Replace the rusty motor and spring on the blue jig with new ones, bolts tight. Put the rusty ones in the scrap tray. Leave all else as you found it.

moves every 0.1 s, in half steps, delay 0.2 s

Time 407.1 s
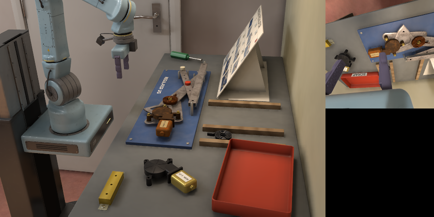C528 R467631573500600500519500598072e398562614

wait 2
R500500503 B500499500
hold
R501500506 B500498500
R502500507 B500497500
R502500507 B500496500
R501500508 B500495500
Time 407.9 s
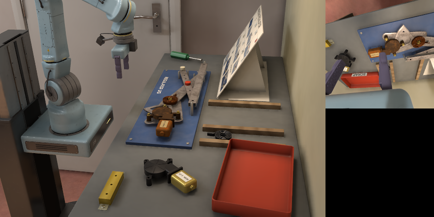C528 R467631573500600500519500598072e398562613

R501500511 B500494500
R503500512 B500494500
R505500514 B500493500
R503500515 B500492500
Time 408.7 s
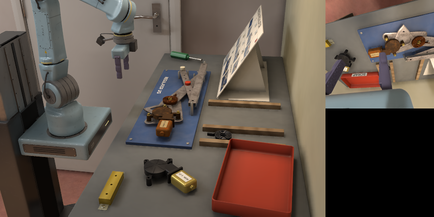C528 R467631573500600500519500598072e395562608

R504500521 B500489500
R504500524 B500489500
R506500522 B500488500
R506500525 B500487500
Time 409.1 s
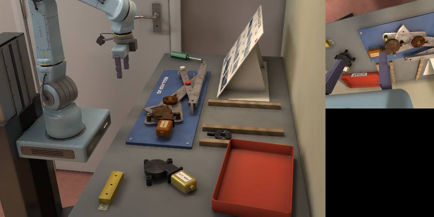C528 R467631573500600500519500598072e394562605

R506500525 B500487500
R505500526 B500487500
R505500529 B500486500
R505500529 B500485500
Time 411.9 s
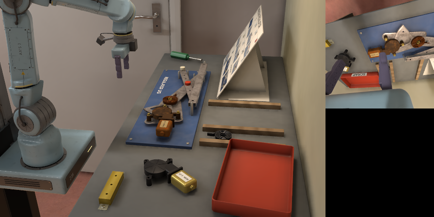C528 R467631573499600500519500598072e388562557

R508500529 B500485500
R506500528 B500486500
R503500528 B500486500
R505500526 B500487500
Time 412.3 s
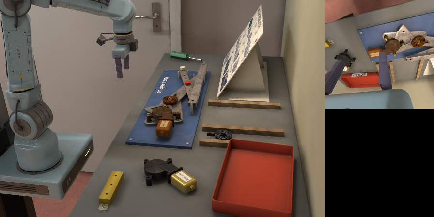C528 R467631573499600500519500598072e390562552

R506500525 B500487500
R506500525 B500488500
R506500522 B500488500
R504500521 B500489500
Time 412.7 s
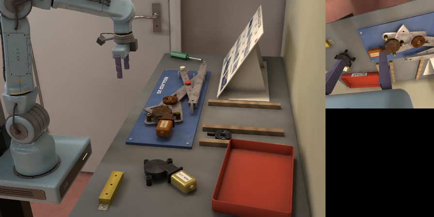C528 R467631573499600500519500598072e392562546

R504500521 B500489500
R504500521 B500490500
R504500518 B500491500
R503500515 B500492500
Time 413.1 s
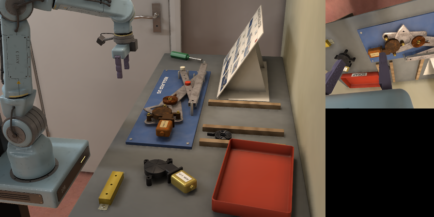C528 R467630573499600500519500598072e394563540

R503502515 B500492500
R503500515 B500492500
R502500514 B500493500
R501500511 B500494500
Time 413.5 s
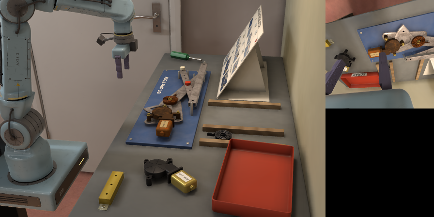C528 R467631573499600500519500598072e395563538

R503500510 B500495500
R503500510 B500496500
B500497500
R501500506 B500497500
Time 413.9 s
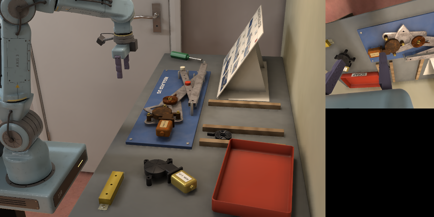C528 R467631573500600500519500598072e396563535

hold
B500499500
R502500501
hold
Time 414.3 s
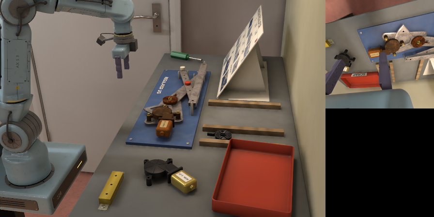C528 R467631573499600500519500598072e397563534

hold
hold
hold
R500502500e503492500
Re506484499
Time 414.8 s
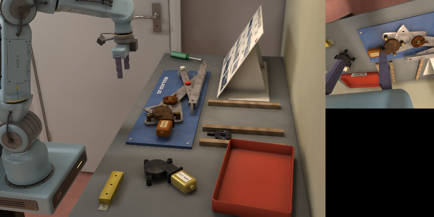C528 R467631573499600500519500598072e397563534

Re507476501
Re508470499
Re511466499
Re513466500
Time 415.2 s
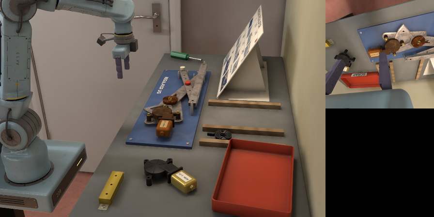C528 R467631573500600500519500598072e398558534

Re514466501
Re516466500
Re513468500
Re510476500
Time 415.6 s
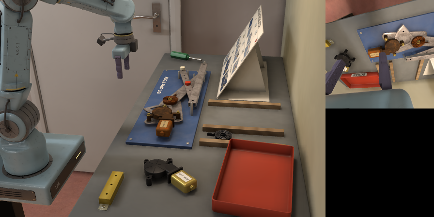C528 R467631573499600500519500598072e400553534

R500498500e508482499
Re506488499
hold
hold
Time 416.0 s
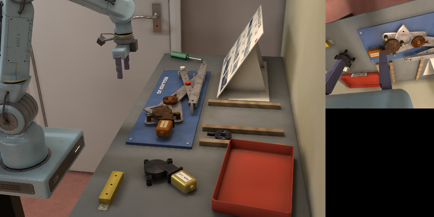C528 R467631573499600500519500598072e403547534

R511516506500494500500
R524538511500486500500
R542564518500476500500
R553584523500468500500
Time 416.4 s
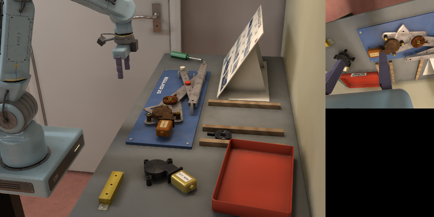C528 R467632573500600500517500598072e405547534

R557592527500466500500
R557590527500468500500
R545572520500474500500
R532548515500482497500
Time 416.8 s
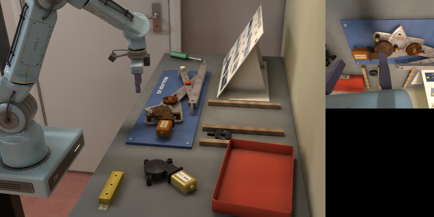C528 R478649578499600500496500600072e425554534

R515522507500490497500
hold
hold
R500500500
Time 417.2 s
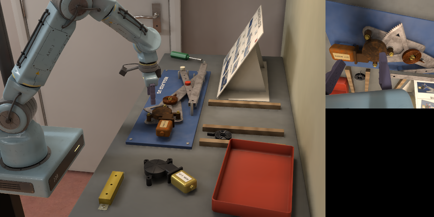C528 R485660582499600500481500598072e437561537

R502500504500498500500
R508500522500482500500
R514502547500462500500
R522506578500436500500
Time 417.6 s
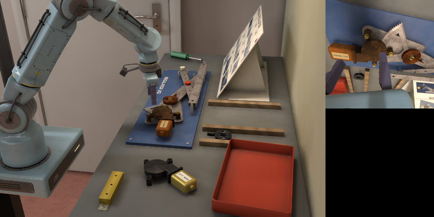C528 R486660582500600500479500598072e437561537

R531506600500414500500
R532508601500406500500
R526512587500414500500
R519524560500446500500
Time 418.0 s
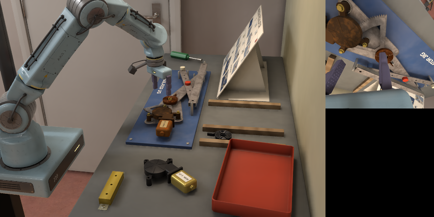C528 R492662603499600499426500567072e448572545

R510532533500482500500e528534519
R505522514
hold
hold
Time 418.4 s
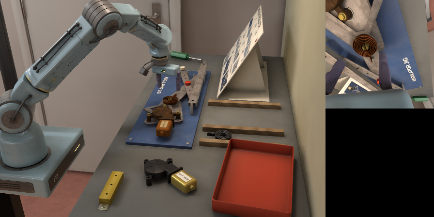C528 R495667612499600499411500546072e454579550

hold
R500514500
R500528500
R500544500
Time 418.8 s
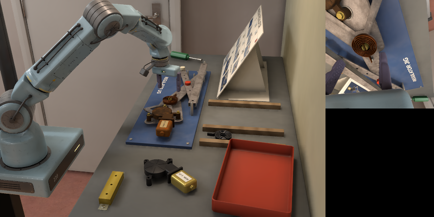C528 R495668612500600500412500547072e455580551

R503550500
R503546500
R501534498500500500493
R502518497
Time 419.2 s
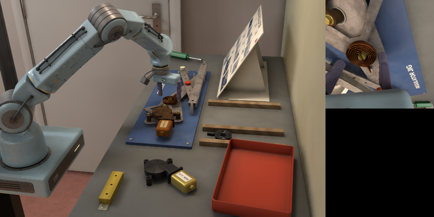C528 R495677612499600499412500547072e458583552

R507506495
hold
R503498500
R502500501500500500460
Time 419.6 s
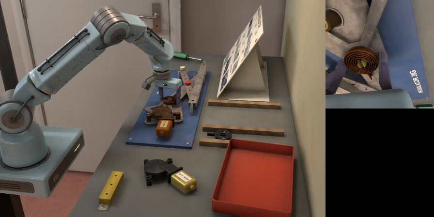C528 R496680611499600499412500547065e459586552

R500500500501500498460
R500500500501500498490
R500500500500500500490
R500500500500500500490
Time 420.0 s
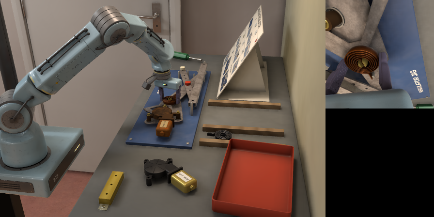C528 R496680611500600500412500547062e459586552

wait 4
R500496500
R500492500
R500486500
R500480500
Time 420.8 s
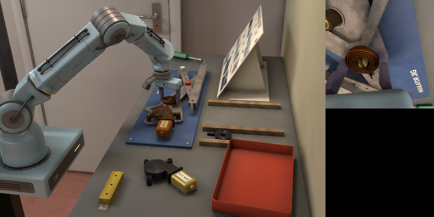C528 R496680611500600500412500547061e459586552

R500474500
R501468498
R506446489
R516434477498502496500
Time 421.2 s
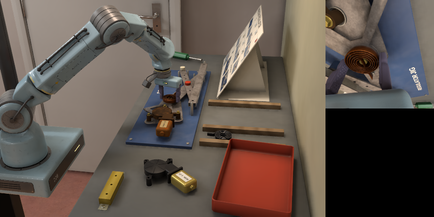C528 R496677611499600500412498547061e459584551

R534454443497514498500
R557494415500526500500
R568504396502530501500
R567502398500528500500e517512442
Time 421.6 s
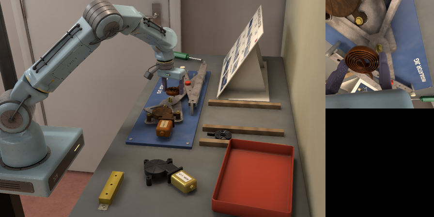C528 R502668603501600499415501553061e456579547

R566500399500526500500
R566502399500526500500
R566498399500526500500
R565498401500526500500
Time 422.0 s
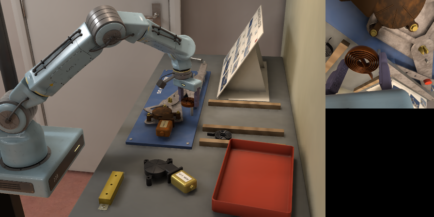C528 R517668580500600500429500570061e459581535

R567500398498526499500
R567500398498526499500
R566500399500526500500
R566500402500528500500
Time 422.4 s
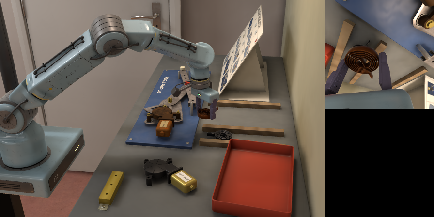C528 R533668555500600500446500584061e463588524

R566500402500526500500
R565500401498526499500
R559506409498526499500
R553512419500524500500
